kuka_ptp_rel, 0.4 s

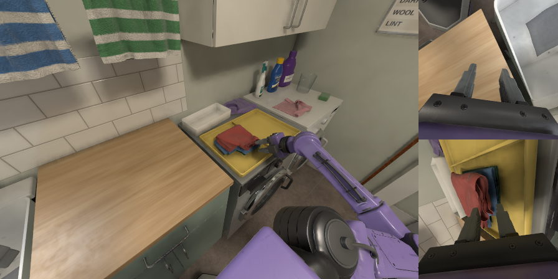R joints 119 142 69 126 -80 -62 -89, 366 -553 83, 77 0 -64, -64 1 -77, 32. L joints 154 51 38 114 -27 -97 33, 440 255 193, 0 0 -100, 63 78 0, 45. Torso joints 706. Base. Head -38 42. Camera 116 -52 579, 59 -46 -67, -62 -79 0

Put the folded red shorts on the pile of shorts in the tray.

R: PTP_REL {A1 -1.05, A2 -2.07, A3 1.12, A4 -0.33, A5 0.50, A6 -0.91, A7 2.31}
R: GRIP(27.6)
L: PTP_REL {A1 -0.01, A2 0.05, A3 -0.02, A4 0.05, A5 -0.08, A6 0.05, A7 0.00}
